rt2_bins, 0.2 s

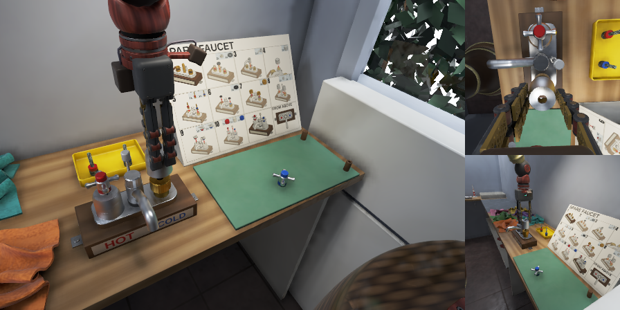R 477 290 1030, 1 -1 -100, 93 36 0, 47. Camera 57 256 1350, 76 -20 -62, -19 -98 9

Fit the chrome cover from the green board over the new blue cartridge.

0 128 129 119 129 128 128 175
